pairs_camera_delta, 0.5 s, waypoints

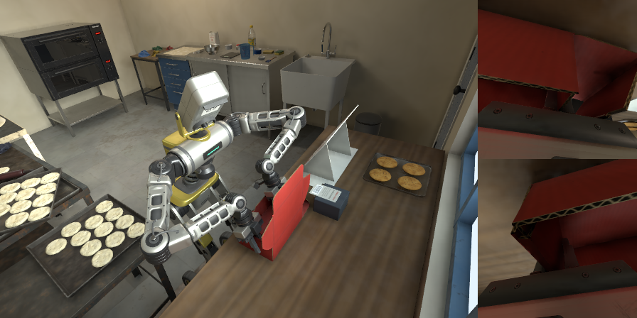R 76 328 975, 42 85 31, 58 -51 63, 20. L 206 206 1129, 48 84 24, 60 -52 61, 3. Base. Camera 865, -9 -81 -57

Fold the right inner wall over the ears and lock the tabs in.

R: position x=-1 y=+0 z=-2 rotation rx=-0.3 ry=-0.3 rz=+0.3 grip=-14 | L: position x=+1 y=+0 z=+1 rotation rx=+0.3 ry=+0.0 rz=+0.0 grip=-3 | base forward=+0 left=+0 turn_left=+0.0
